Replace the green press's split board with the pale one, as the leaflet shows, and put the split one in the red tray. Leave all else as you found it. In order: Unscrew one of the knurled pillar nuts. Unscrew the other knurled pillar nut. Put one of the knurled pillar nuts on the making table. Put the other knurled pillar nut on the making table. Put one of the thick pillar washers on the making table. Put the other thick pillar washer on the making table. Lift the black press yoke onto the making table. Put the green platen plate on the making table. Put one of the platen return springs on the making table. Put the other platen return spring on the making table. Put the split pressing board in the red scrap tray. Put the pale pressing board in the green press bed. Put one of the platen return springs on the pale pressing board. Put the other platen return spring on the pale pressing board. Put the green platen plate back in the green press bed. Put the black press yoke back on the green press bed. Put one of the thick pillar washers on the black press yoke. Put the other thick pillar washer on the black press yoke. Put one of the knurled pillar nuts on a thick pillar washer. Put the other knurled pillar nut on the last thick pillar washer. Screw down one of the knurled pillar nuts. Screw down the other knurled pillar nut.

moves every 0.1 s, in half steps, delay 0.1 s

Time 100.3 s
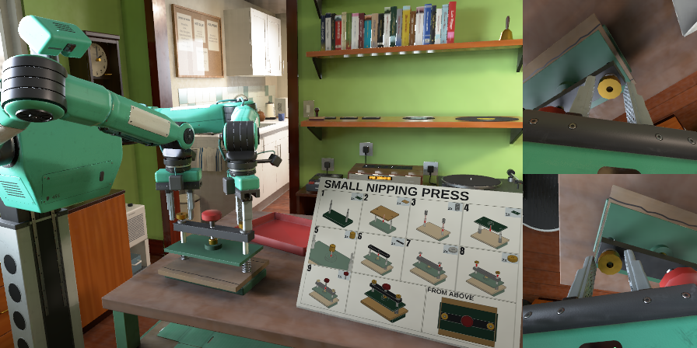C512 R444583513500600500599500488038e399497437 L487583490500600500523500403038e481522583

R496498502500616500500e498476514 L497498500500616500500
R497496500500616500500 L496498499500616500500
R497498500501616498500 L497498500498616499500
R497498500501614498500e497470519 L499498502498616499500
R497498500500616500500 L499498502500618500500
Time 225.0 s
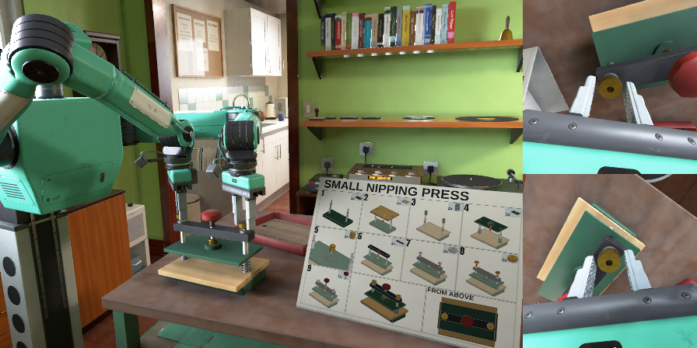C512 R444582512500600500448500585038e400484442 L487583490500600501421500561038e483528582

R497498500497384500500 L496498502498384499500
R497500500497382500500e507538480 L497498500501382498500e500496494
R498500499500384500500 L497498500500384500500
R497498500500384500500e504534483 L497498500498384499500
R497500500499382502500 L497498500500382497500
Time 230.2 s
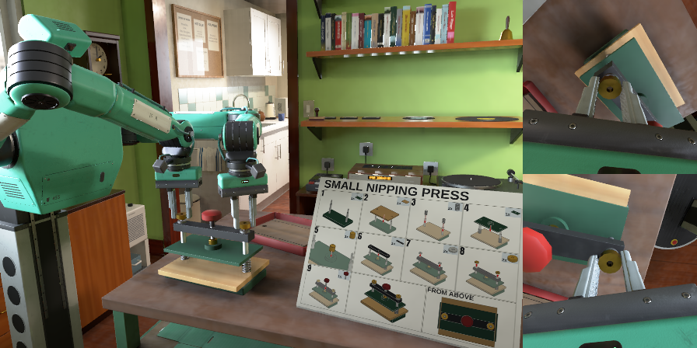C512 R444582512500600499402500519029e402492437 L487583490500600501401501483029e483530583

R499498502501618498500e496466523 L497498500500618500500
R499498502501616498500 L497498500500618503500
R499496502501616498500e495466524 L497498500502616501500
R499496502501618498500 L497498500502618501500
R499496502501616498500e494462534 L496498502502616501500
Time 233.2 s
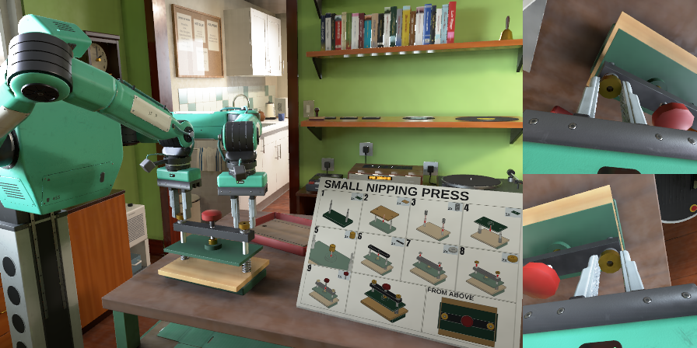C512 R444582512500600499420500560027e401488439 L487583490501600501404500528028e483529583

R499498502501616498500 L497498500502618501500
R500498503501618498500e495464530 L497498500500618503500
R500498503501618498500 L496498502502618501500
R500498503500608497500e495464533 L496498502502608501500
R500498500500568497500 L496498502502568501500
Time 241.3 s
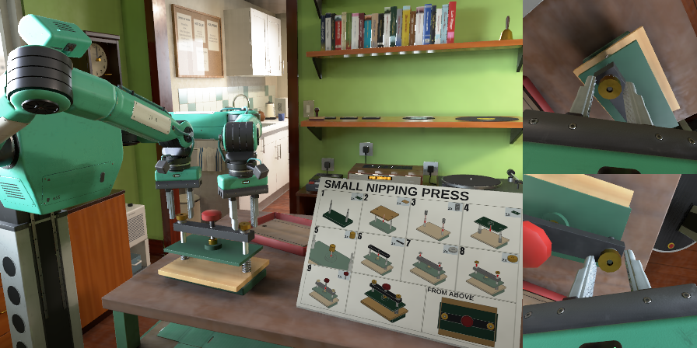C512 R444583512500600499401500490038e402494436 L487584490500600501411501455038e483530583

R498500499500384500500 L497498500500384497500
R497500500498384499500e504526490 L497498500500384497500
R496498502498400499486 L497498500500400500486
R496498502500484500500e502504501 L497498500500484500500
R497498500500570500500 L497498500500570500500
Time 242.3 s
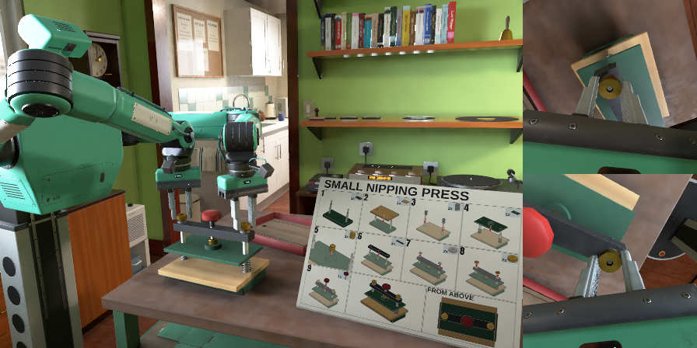C512 R444583512500600499400500498029e402495436 L487584490501600501407501462029e483529582

R497498500500616500500 L497498500502618501500
R497498500500616500500e497470519 L497498500502618501500
R497498500501614498500 L497498500502614501500
R497498500501616498500e494466522 L497498500500614503500
R497498500501618498500 L497498500500618503500
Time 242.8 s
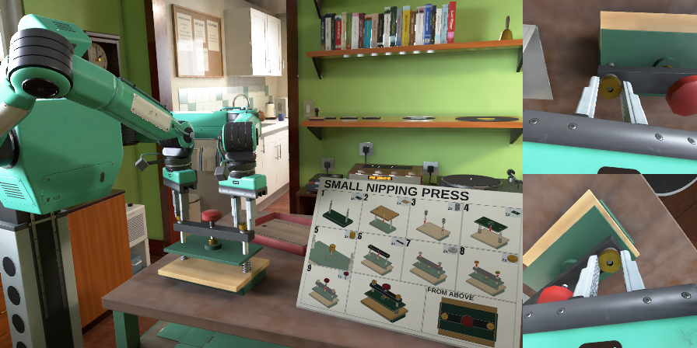C512 R444583512500600500465501594029e401484442 L487584490501600501433500575029e483529582

R497498500500616500500e495464530 L497498500502618501500
R497498500500600500510 L497498500502602501510
R497496500500518500509 L497498500500518500509
R497496500500428500500e506528478 L497498500500428500500
R498500499500390500500 L498500499500388500500
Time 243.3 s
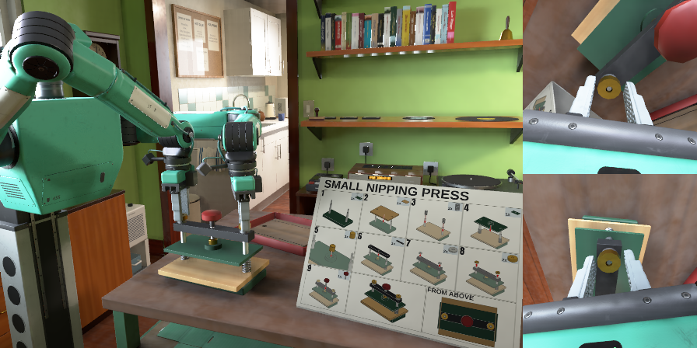C512 R444583513500600499512501599038e400479446 L487584490501600500476500597038e483529582

R498500499498384499500e508542472 L498498499500382500500
R498498499498384499500 L497498500500384497500
R496498502499382502500e507538477 L496498502500382497500
R497500500499382502500 L496498502498382499500
R498500499498382499500e504534480 L499498502498384499500e500496497
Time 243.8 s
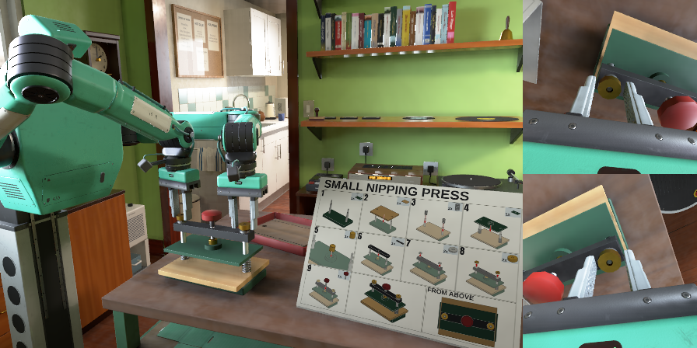C512 R444583512500600499416500554038e401489439 L487584490501600501402500521038e483530582

R497500500498384499500 L498498499500384500500
R497498500499384502500e505532485 L497498500500382500500
R498500499499384502500 L497498500498384499500
R497498500500382500500e504528490 L499498502500382497500
R497498500500382500500 L497498500500382497500
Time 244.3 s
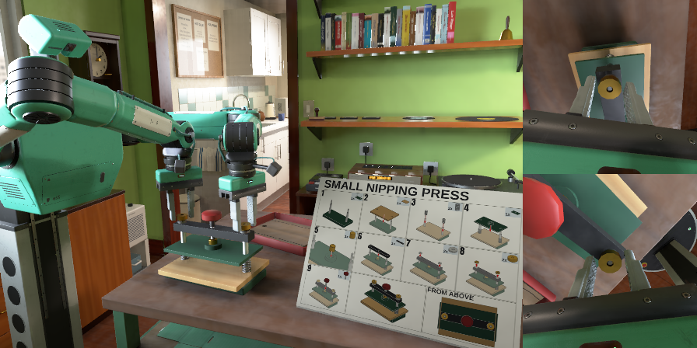C512 R444583512500600499415499448038e402498434 L487584490500600501439501421038e483529582

R497498500500400500486e502522491 L497498500498400499486
R497500500500484500500 L497498500500484500500
R497498500498572499500e499486507 L497498500502572501500
R497498500500610497500 L497498500502610501500
R497498500501618498500e498476511 L497498500502618501500
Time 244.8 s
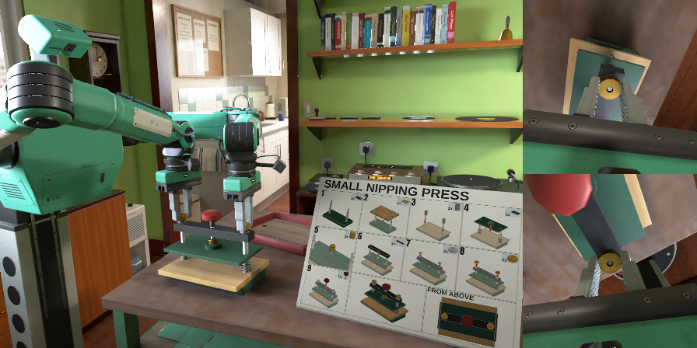C512 R444583512500600499417500444028e402499434 L487584490500600501442501418028e483530582

R497498500501618498500 L497498500502618501496
R497498500500618500500e500474516 L497498500500618500500
R497498500501616498500 L497498500500616500500
R499498502501616498500e497472516 L497498500502616501500
R499498502501616498500 L497498500502616501500
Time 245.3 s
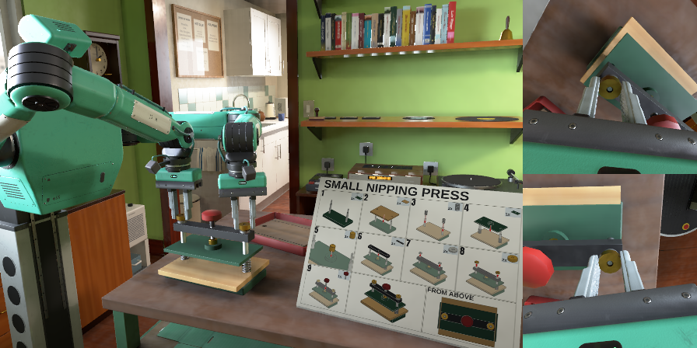C512 R444583512500600499414501551027e402490438 L487584490501600501401501517028e483529582

R499498502501618498500e497468521 L497498500502618501500
R499498502501618498500 L497498500500618503500
R499498502501618498500e495466524 L497498500500618503500
R499498502501616498500 L497498500502618501500
R499496502501608498500e495466527 L497498500502608501500
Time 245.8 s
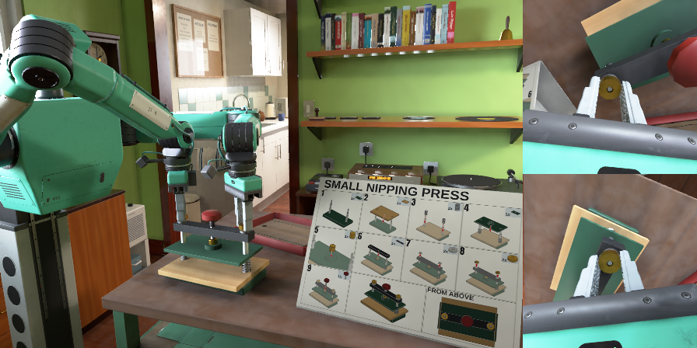C512 R443583512500600499498501600027e401483443 L487584490501600501463500593027e483529582

R499496502501566498500 L497498500502566501500
hold
hold
R500496500501500498500
R500496500501492498511 L497498500500492500511
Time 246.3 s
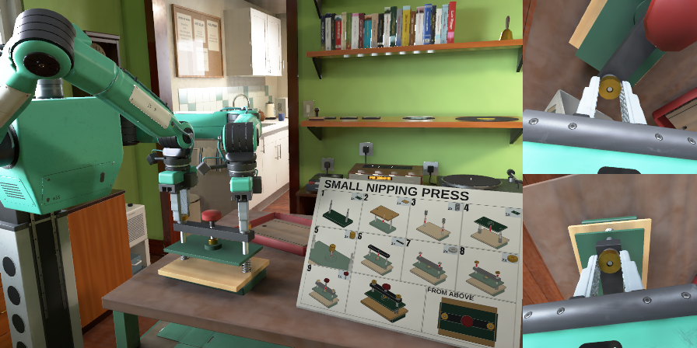C512 R443583512500600499538501593027e400478448 L487584490500600501502499600027e483529582

R498496499500450500500 L497498500500450500500
R497498500500406500500e506536471 L499498502500406500500
R496500499500386500500 L497498500500388500500
R496500499498382499500e507540474 L497498500500384497500
R498500499498384499500 L497498500500382497500
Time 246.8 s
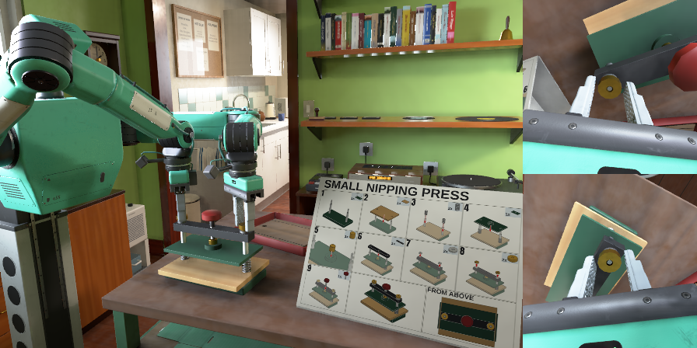C512 R444583512500600499468501595038e401484442 L487584490500600501437499578038e483530582

R497498500499382502500e507540477 L497498500498382499500e500496497
R497498500499382502500 L497498500498382499500
R497500500500384500500e506534484 L499498502498382499500
R497500500498384499500 L497498500498384499500
R497498500498384499500e503530487 L497498500500384500500
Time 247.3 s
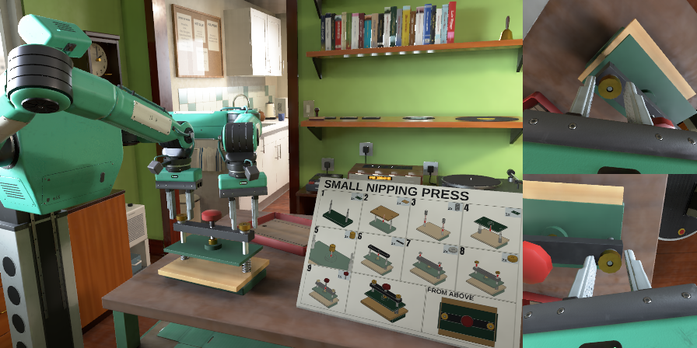C512 R444583512500600499401500513038e402493436 L487584490501600501403501477038e483529583

R498500499499384502500 L497498500500382500500
R498498499499384502500e504528490 L497498500500384497500
R497498500500382500500 L497498500500384497500
R496500502500400500484e502522491 L497498500498400499484
R497500500500482500500 L497498500500482500500
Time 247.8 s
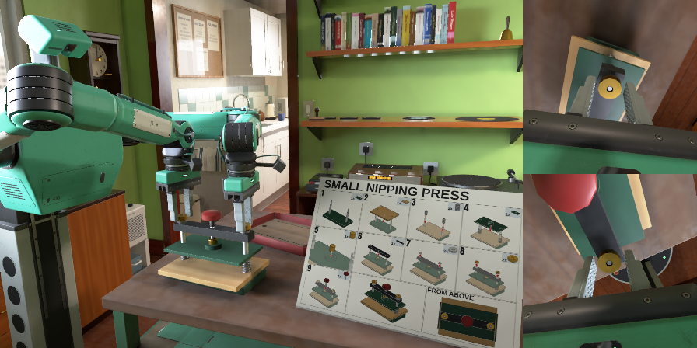C512 R444583512500600499444499417037e403501433 L487584490501600501477501403038e483530582

R496498499498572499500 L499498502502572501500
R497498500501610498500e498478509 L497498500502610501500
R497498500501618498493 L497498500500618500500
R497498500500620500504e498474511 L497498500500618500493
R497498500500618500500 L497498500502616501504
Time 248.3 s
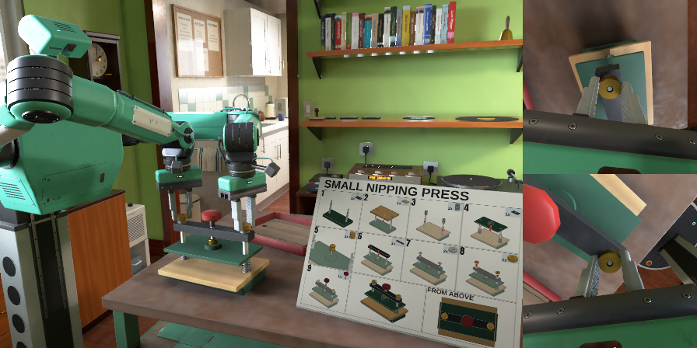C512 R444583512500600499403500475027e402498434 L487584490500600501418501443028e483530582

R497498500500616500500e498474514 L497498500502616501500
R497498500501618498504 L497498500500618500500
R497496500501618498500e495470515 L497498500500618500500
R497496500501616498500e496466520 L497498500502616501500
R497496500501616498500 L497498500502616501500
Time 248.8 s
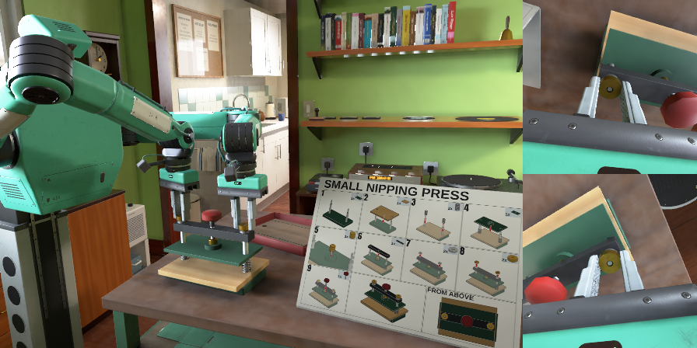C512 R444583512500600499436501577027e401489439 L487584490501600501413500549027e483529582

R497496500501610498500e494468522 L497498500502612501504
R497498500500494500500 L497498500500494500500
hold
hold
hold
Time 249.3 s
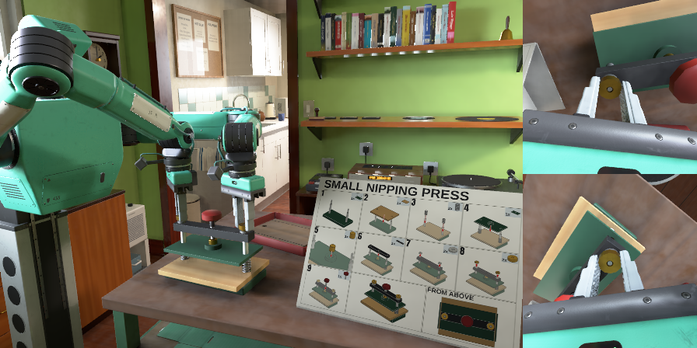C512 R444583512500600499463501593027e401486441 L487584490501600501432500574027e483530582

hold
R497498500500462500511 L497498500500498500511
R497498500503424500500e503530479
R498498499503410500500
R498498499500410500500e504530483
R497500500498410499500
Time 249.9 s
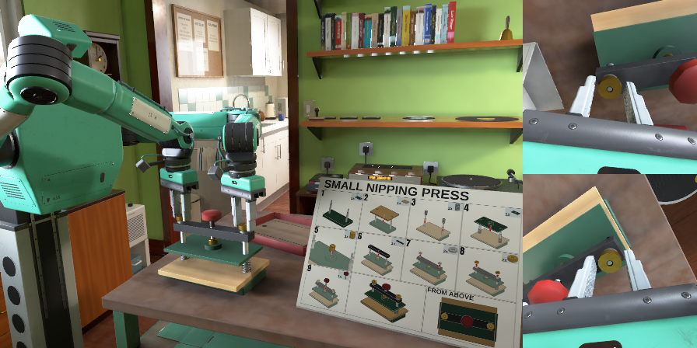C512 R444583512500600500426500567038e401490438 L487584490501600501432500573038e483529582

R497500500498426499484
R497498500500500500500e502502501
R497498500500576500500e498478511
R499498502500610500500
R499498502500614500494e497472519
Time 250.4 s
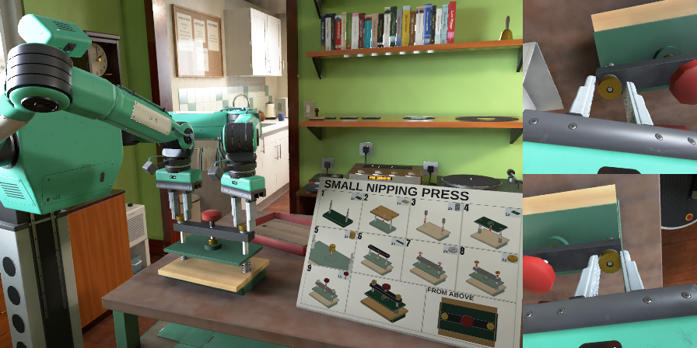C512 R444583512500600500413500550027e402492437 L487584490501600501432500573038e483529582

R499498502500584500500
R497498500500460500500
hold
hold
hold
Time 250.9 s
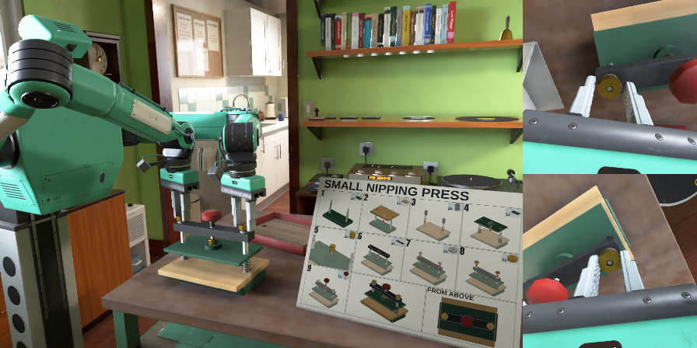C512 R444583513500600500429500571028e401491437 L487584490501600501432500573038e483530582

hold
R496500499500498500513 L497498500500500500503
hold
hold
R498498499
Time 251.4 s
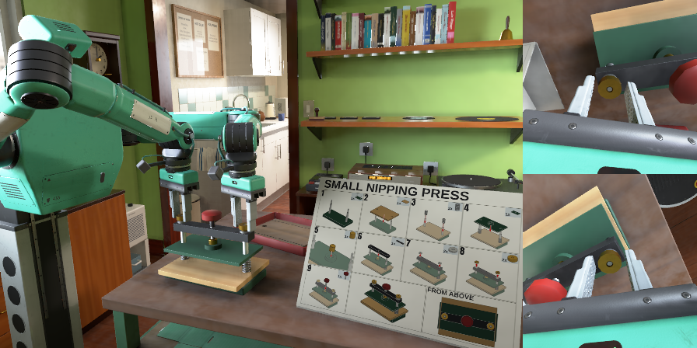C512 R443583512500600500429500570040e401491437 L487584490501600501432500573041e483530582

R500490500 L497490500
R499476502 L497478500
R490458502498500499521e489476498 L492458506500500500520
R478440504e480464496 L485438514
R461430509500500500528e472460492 L471428528500500500535
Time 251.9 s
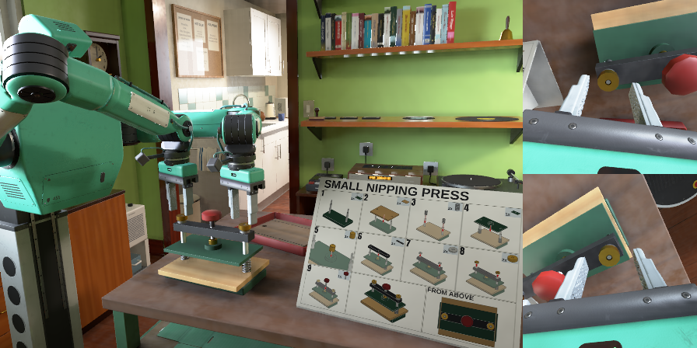C512 R443577512500600500429500570061e400489437 L486578491500600501432500573061e483527583

R440432511e467460490 L455430543
R423436516e462458489 L444436555
R415440519e462460489 L439438561
R413450518500500500521e465464491 L438448563500500500521
R415462516e468468494 L439460561
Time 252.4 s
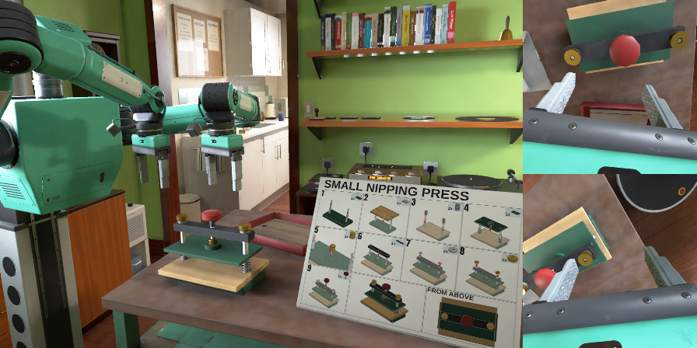C512 R424560516501600500429501570099e390476435 L473560504501600500432500573099e484519594

R429476515e479478497 L448476551
R451488511e487488497 L464488535
R472496505e494496498 L479496519
R486498501 L491498508
hold
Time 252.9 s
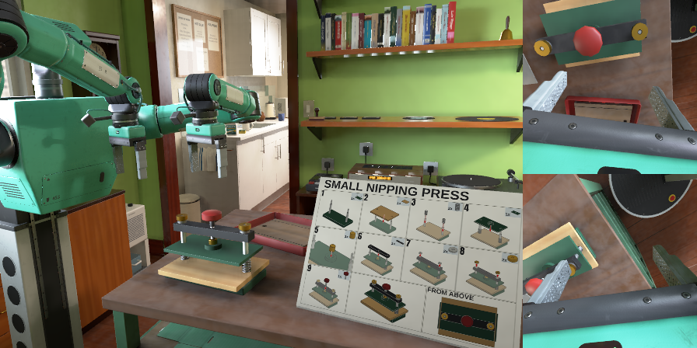C512 R410555519500600500429501570110e384469435 L463555514501600500432500573110e483516603

hold
hold
L497498500501500498500
hold
hold
hold
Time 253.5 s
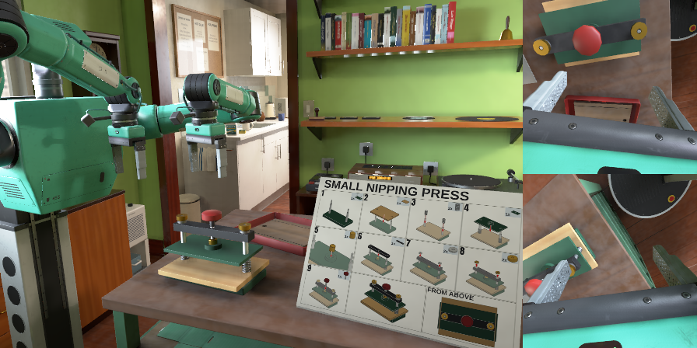C512 R410555519500600500429500570110e384469435 L463555514501600501432500573110e483516603

hold
hold
hold
hold
hold
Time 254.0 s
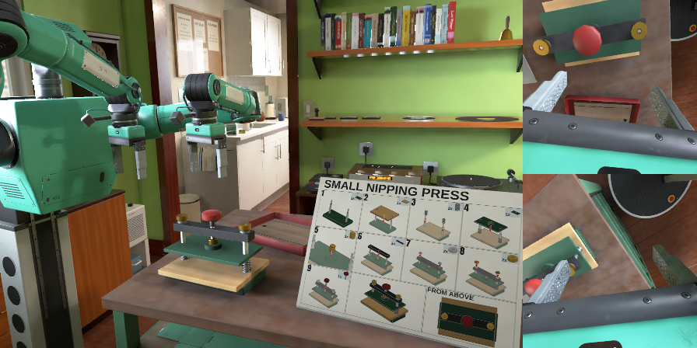C512 R410555519500600500429500570110e384469435 L463555514501600501432500573110e483516603

hold
hold
hold
hold
hold
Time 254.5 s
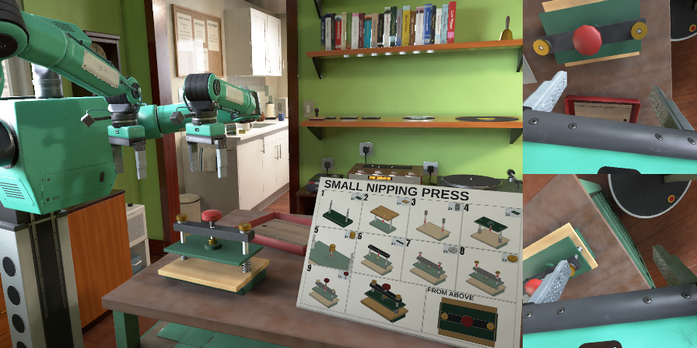C512 R410555519500600500429500570110e384469435 L463555514501600501432500573110e483516603

done
